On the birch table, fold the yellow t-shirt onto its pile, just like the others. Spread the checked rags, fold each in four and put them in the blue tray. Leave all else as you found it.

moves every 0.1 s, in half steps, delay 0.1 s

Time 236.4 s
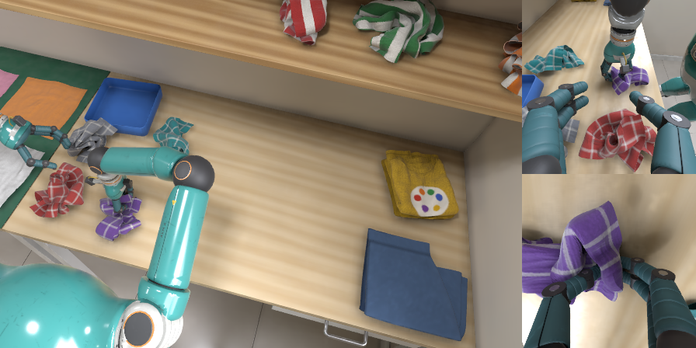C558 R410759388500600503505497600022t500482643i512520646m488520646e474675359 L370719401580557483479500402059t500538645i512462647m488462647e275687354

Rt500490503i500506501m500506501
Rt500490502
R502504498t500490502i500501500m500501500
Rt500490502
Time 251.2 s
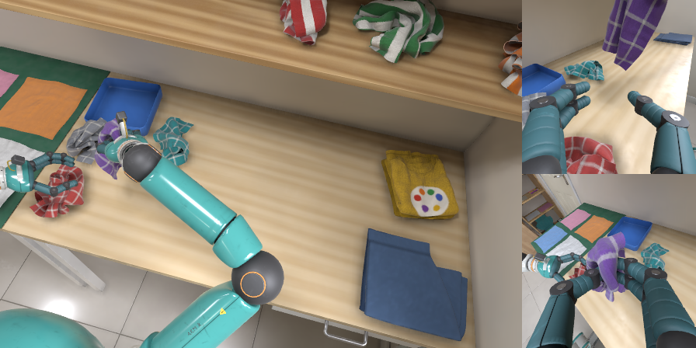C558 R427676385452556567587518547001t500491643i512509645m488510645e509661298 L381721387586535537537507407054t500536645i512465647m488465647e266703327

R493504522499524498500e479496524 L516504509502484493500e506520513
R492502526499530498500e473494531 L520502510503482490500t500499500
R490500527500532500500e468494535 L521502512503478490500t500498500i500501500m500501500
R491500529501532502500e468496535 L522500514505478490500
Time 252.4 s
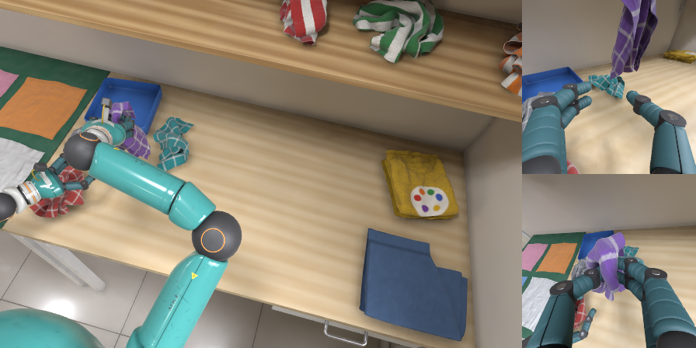C558 R423677401498557582598518490001t500492643i512509645m488510645e488661319 L393722394570517570570502429050t500534646i512467647m488467647e286745340

R495500517502516499500e472508522 L513502506502488495500t500499500i500501500m500501500
R496500514502514499500e475520526 L510502505501490496500
R498500511500512500500e478528529 L508500504501492496500
Re488520519 L505500502
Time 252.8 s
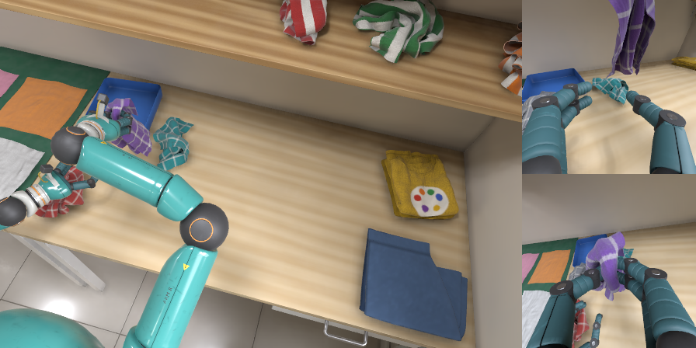C558 R423677404507557582596518480001t500492643i512509645m488510645e482665324 L395722396565514575576500435048t500533646i512468647m488468647e293751341

R499500503 L503500501
hold
hold
hold
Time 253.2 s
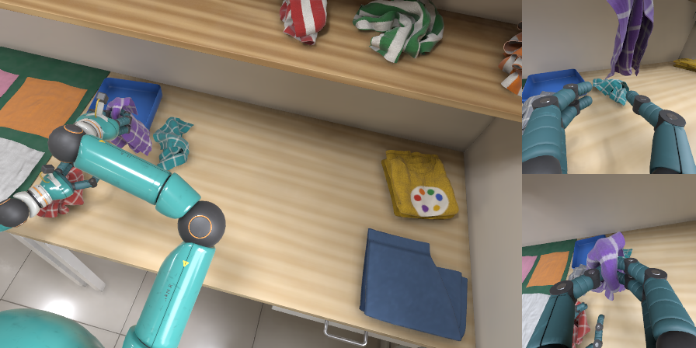C558 R423677405507557582596518479001t500492643i512509645m488510645e482666325 L396722396564514575576500435048t500533646i512468647m488468647e293751341

hold
hold
hold
hold
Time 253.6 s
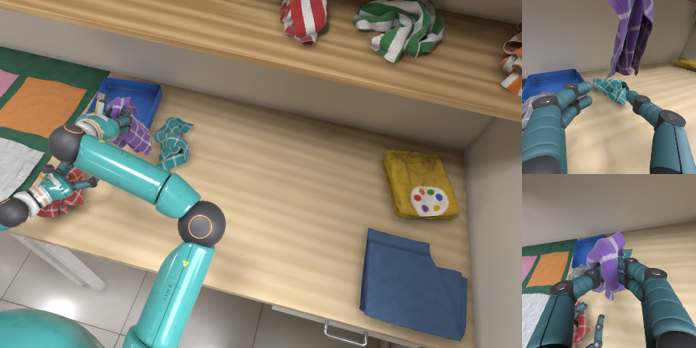C558 R423677405507556582596518479001t500492643i512509645m488510645e482666325 L396722396565514575576500435048t500533646i512468647m488468647e293751341

hold
hold
L510502505507502495500t500498500i500501500m500502500e541562479
L514506516512500492500t500496500i500503500m500504500e589620450
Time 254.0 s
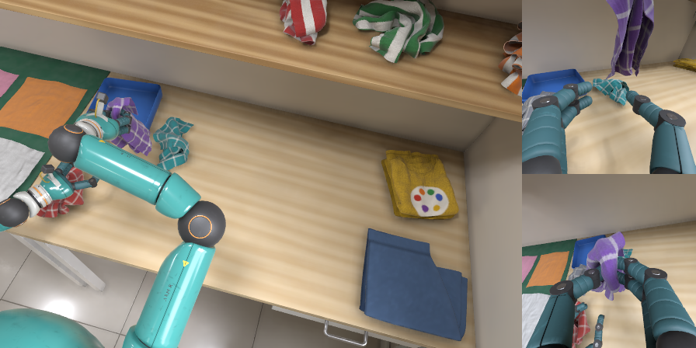C558 R422677404507556582596518479001t500492643i512509645m488510645e482666325 L396722396565512575575500434048t500533646i512468647m488468647e297756340

L517510526515498488500t500495499i500504499m500504499e621632428
L521508531517498488500i500503500m500503500e625606427
L526510533515498488500t500495499i500503499m500504499e604568445
L530506536511500490500t500499500i500502500m500502500e577534471
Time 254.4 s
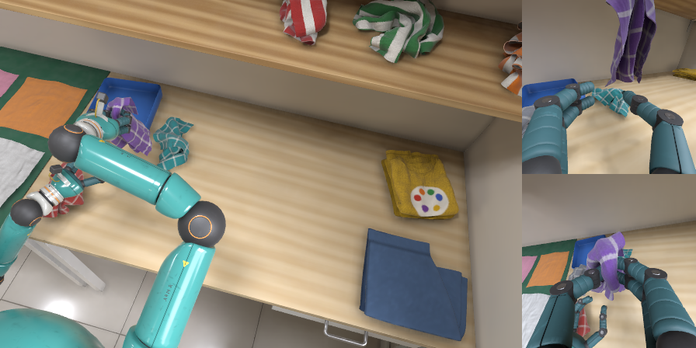C558 R423677404507556582596518479001t500492643i512509645m488510645e482666325 L401723403565498576576500435039t500528645i512472646m488472647e321778326

L532502538506500494500t500497500i500502500m500502500e554510498
L532500538t500501500i500501500m500500501e543498515
L531498536502500499500e538494519
L529496534e534492520
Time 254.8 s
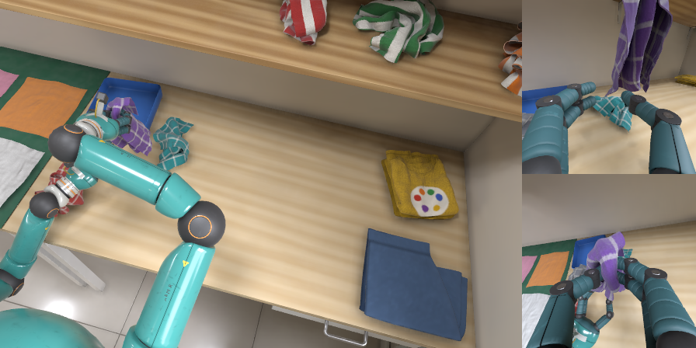C558 R423677405507556582596518479001t500492643i512509645m488510645e482666325 L408723411565493576576500435037t500527645i512473646m488473647e331779328

L524496528m500500499e527490518
L501502502
hold
hold
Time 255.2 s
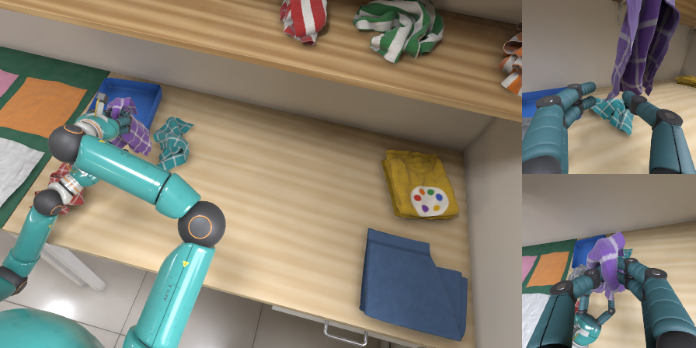C558 R422677404507556582596518479001t500492643i512509645m488510645e482666325 L408723411565493576576500435037t500528645i512474646m488474646e331779328

hold
hold
R501496502e498510507 L500496500
R500482500e493532523 L500482500e497484503
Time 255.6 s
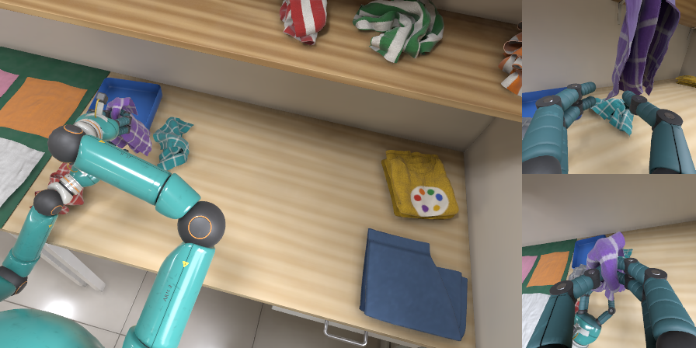C558 R423676404507556582596518479001t500492643i512509645m488510645e482666326 L408723411565493576576500435037t500528645i512474646m488474646e331778328

R499464498502500499500e485544535 L498464501502500499500e495464504
R499448498e474540534 L500450500e495454504
R502444499e464532531 L499446498e498450505
R503452501e462526524 L500452500e497452503
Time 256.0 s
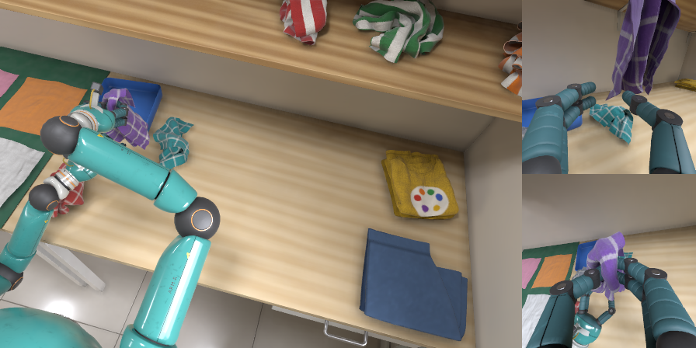C558 R422666404507556583596517480001t500492643i512509645m488510645e477674333 L408713411565492576576501435037t500528645i512474646m488473646e331769330

R501464502501502502500e458528519 L498464501e494454496
R501480504e457536515 L498482501e490460484
R504498505e460544512 L500500500498500501500e494478487
Re479530507
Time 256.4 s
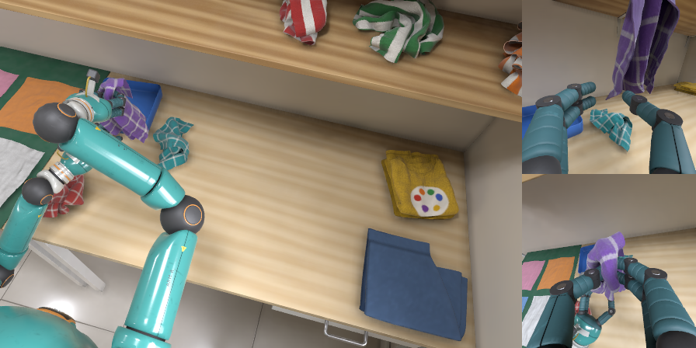C558 R423661404507556582596518479001t500492643i512509645m488510645e468682336 L408707411565492576576501435037t500528645i512474646m488473646e329761327

R501506502
hold
R499496498500500500500
hold
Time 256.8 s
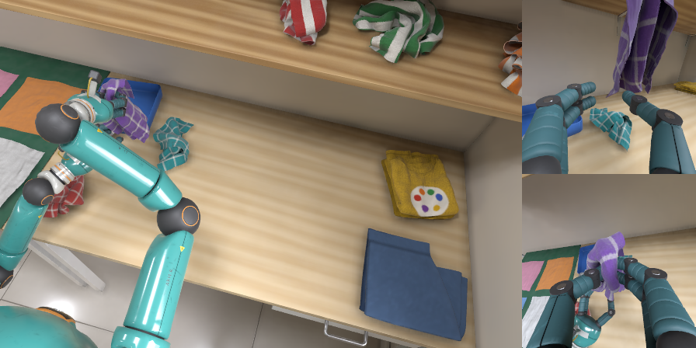C558 R423662405507556582596518479001t500492643i512509645m488510645e467683336 L408708411565493576576500435037t500528645i512474646m488473646e329762328

hold
hold
hold
hold
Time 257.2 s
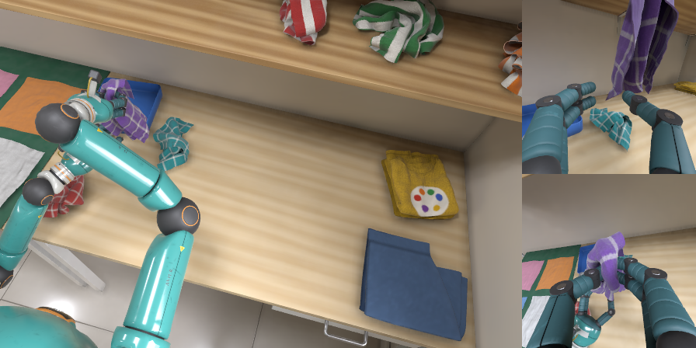C558 R423662405507556582596518479001t500492643i512509645m488510645e467683336 L408708411565493576576500435037t500528645i512474646m488473646e329762328

hold
hold
hold
hold
hold
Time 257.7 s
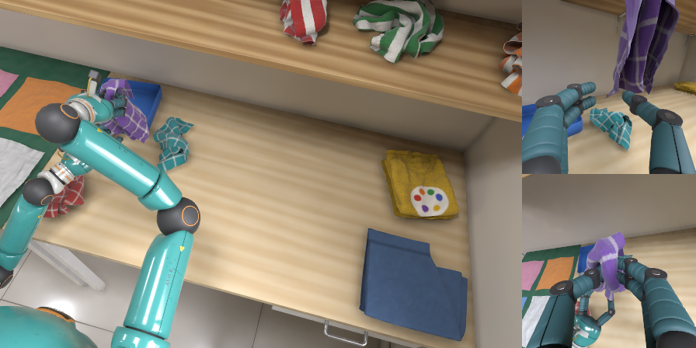C558 R423662405507556582596518479001t500492643i512509645m488510645e467683336 L408708411565493576576500435037t500528645i512474646m488473646e329762328

hold
hold
hold
hold
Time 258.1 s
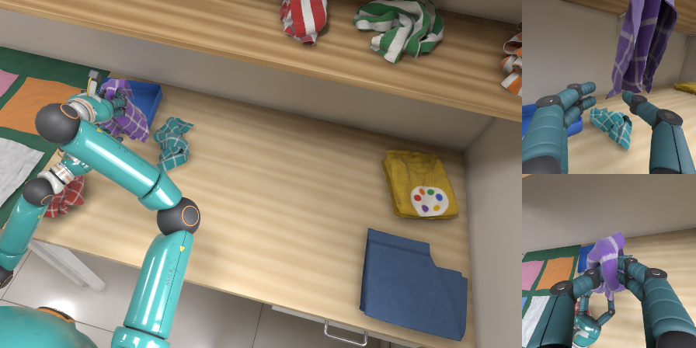C558 R423662405507556582596518479001t500492643i512509645m488510645e467683336 L408708411565493576576500435037t500528645i512474646m488473646e329762328

hold
L510496511
L521494523498500501500
R500500500 L526494527
L523494524498500501500e527488516
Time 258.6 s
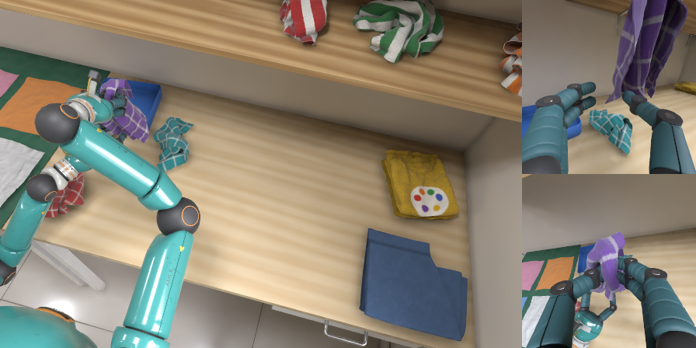C558 R423662405507556582596518479001t500492643i512509645m488510645e467683336 L411707414565494576576500435037t500528645i512474646m488473646e331761330

L513496514e520492508
Le507498502
hold
hold
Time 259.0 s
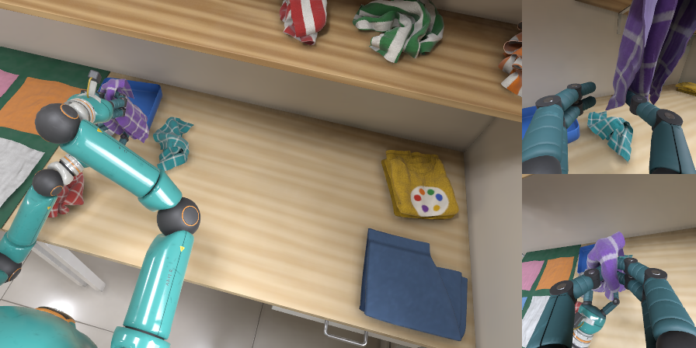C558 R423662405507556582596518479001t500492643i512509645m488510645e467683336 L413707417565494576576500435037t500528645i512474646m488473646e335759332

hold
Lt500497500i500503500m500503500
Lt500495499
Lt500498500
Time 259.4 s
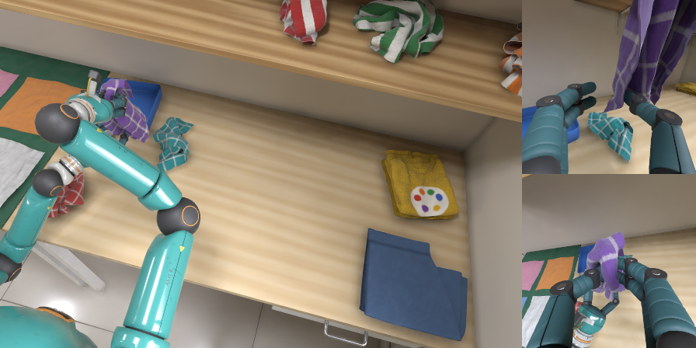C558 R423662405507556582596518479001t500492643i512509645m488510645e467683336 L413707417565494576576500435033t500525645i512475646m488475646e335759332

Lt500494499i500504499m500504499
L502500499t500489497i500509498m500509498
Lt500499500i500501500m500501500
Lt500494498i500505499m500505499
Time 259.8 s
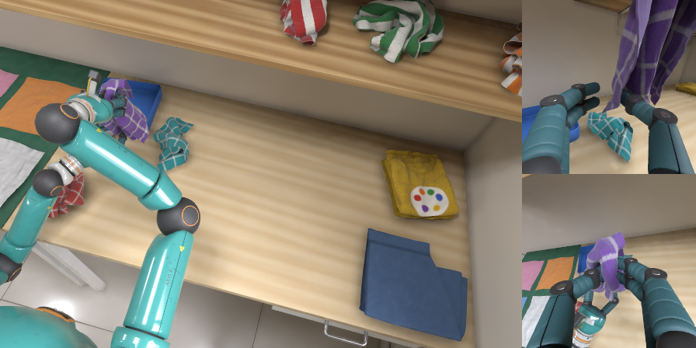C558 R423662405507556582596518479001t500492643i512509645m488510645e467683336 L414707417565494576576500435020t500518643i512481645m488481645e335759332

Lt500505502i500498501m500498501
Lt500501502i500501501m500501501
L502500499t500500501e508502497
Lt500500501m500501501e509502497
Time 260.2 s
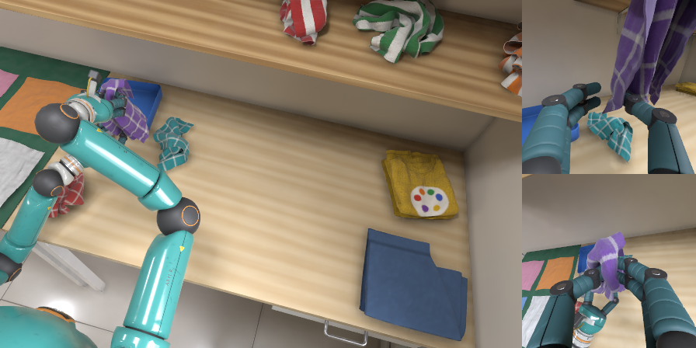C558 R423662405507556582596518479001t500492643i512509645m488510645e467683336 L414707417565494576576500435022t500520645i512481646m488481646e336759332

Lt500495498i500504499m500504499
Lt500501500i500500501m500500501
Li500499500m500499500
Lt500497500i500502500m500502500
